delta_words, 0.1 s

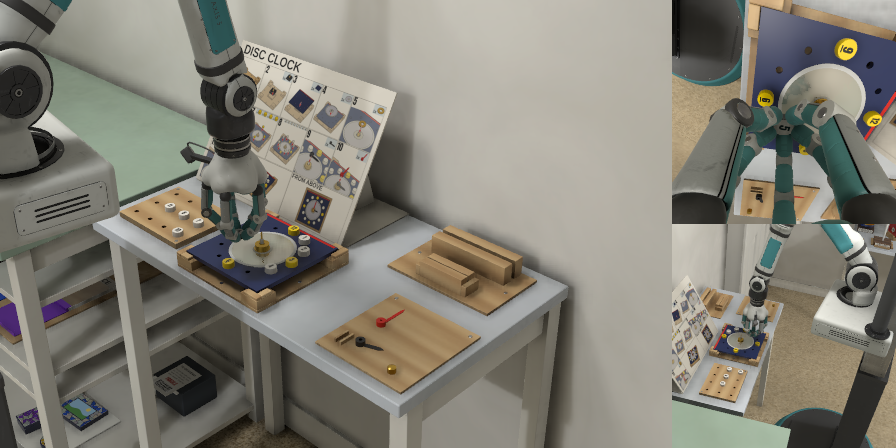R -178 829 1441, 0 100 1, 100 0 5, 15, tips 0 -17 146, 16 -5 146, 9 12 145, -9 12 146, -15 -5 146. Base. Camera 923, -1 49 87, 100 1 0

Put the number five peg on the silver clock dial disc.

R right 13 down 24 near 32 tipaway 0 close 15t500510494i485505491m491488491r509488491l515504491 B500500500
